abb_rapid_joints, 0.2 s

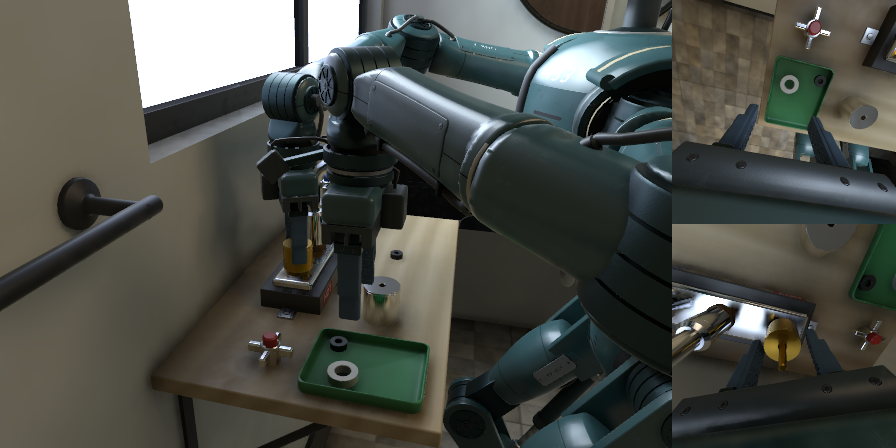R joints 104 -15 -108 61 -67 78 44, 446 146 86, -1 1 -100, -46 89 1, 54. L joints 100 80 -88 131 -81 98 -129, 320 314 129, -1 0 -100, 1 -100 0, 64. Torso joints 344. Base. Camera 229 762 392, 23 -89 -38, -97 -25 1
T_ROB_R: MoveAbsJ [104.1,-15.1,-107.8,60.8,-66.6,78.5,44.2], vmax, fine, tool0;
T_ROB_R: g_MoveTo 53.6;
T_ROB_L: MoveAbsJ [99.9,80.3,-87.9,130.7,-80.6,98.5,-128.5], vmax, fine, tool0;
T_ROB_L: g_MoveTo 63.7;
Set_torso [344.4];
Set_base [0.0,0.0,0.0];

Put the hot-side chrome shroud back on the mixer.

T_ROB_R: MoveAbsJ [104.1,-14.9,-107.7,60.9,-66.5,78.4,44.5], vmax, fine, tool0;
Set_base [0.2,0.0,0.0];
